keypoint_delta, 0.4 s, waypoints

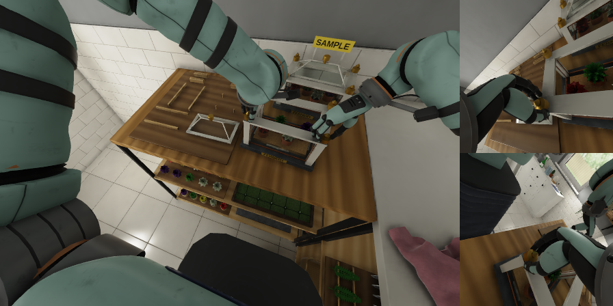R 233 340 267, 0 100 0, -100 0 -7, 22, tips 13 22 104, 18 57 105, 4 56 105. L 36 340 363, 0 100 0, 22 0 -97, 27, tips 13 -20 104, 20 -60 105, 5 -60 105. Base. Head 20 47. Camera 494, -5 83 55, 100 6 0

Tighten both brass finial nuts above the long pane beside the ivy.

R500502499497501500506501502t500503500i500502500m500496500 L499502500497500510505500488t499495500i500508500m500508500 B500500500 E499500
